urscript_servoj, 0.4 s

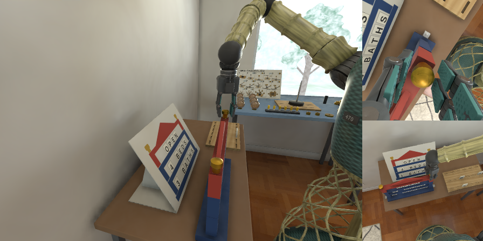R joints 136 36 46 125 -64 -62 -26, 579 -126 262, -1 -1 -100, -100 -6 1, 41. Torso joints 617. Camera 670 581 515, 13 -91 -39, -99 -13 -2
servoj([2.3812, 0.6351, 0.8017, 2.1849, -1.1230, -1.0866, -0.4489])
rq_move(162)
set_torso([0.617])

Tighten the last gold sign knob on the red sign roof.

servoj([2.2937, 0.6985, 0.9140, 2.1868, -1.1836, -1.1753, -1.2730])
set_torso([0.616])
